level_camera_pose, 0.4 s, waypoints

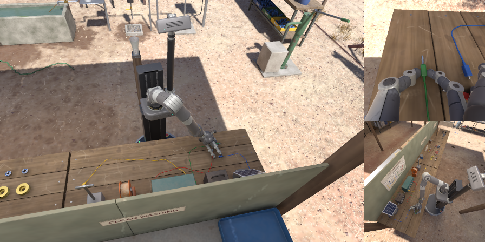R 370 1531 977, 69 72 5, 9 -2 -100, 13, tips 0 -20 176, 30 124 157, 0 16 179, -30 125 156. Camera 1554, 4 79 62, 100 -6 0
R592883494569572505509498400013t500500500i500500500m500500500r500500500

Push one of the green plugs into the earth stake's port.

R592883494569572504509497400000t500533482i500493506m500453469r500493506
